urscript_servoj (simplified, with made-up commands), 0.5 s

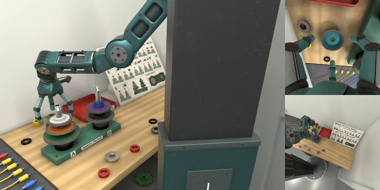R joints -78 33 55 -35 -67 -116, 246 490 77, 0 0 -100, -93 -38 0, 108, tips 0 -62 153, 54 31 153, -54 31 153. Torso joints 837. Base. Camera -628 197 541, 91 -6 -41, -7 -100 -1
servoj([-1.3585, 0.5690, 0.9626, -0.6188, -1.1654, -2.0249])
rq_move(70)
set_thumb([0.000, -0.062, 0.153])
set_index([0.054, 0.031, 0.153])
set_middle([-0.054, 0.031, 0.153])
set_torso([0.837])
set_base([0.000, 0.000, 0.0000])

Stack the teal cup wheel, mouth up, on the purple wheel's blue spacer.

servoj([-1.3565, 0.6019, 0.7792, -0.6637, -1.0441, -1.9262])
rq_move(95)
set_thumb([0.000, -0.056, 0.153])
set_index([0.047, 0.027, 0.153])
set_middle([-0.047, 0.027, 0.153])
set_base([0.000, 0.000, 0.0004])
